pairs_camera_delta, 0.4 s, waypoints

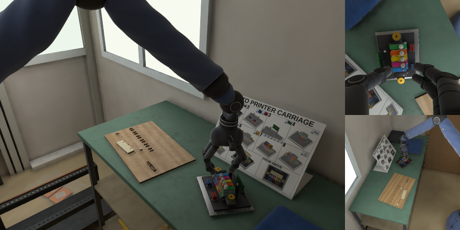R 182 190 950, -2 88 48, -100 -2 -2, 49, tips 0 -37 176, 15 36 178, -15 35 178. Base. Camera 736, -1 -88 -47

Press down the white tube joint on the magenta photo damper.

position x=+34 y=-4 z=+6 rotation rx=-0.8 ry=+0.7 rz=-1.4 grip=-1 thumb thumb_x=+0 thumb_y=-1 thumb_z=+0 index index_x=+0 index_y=+0 index_z=+0 middle middle_x=+0 middle_y=+0 middle_z=+0 | base forward=+0 left=+0 turn_left=+0.0
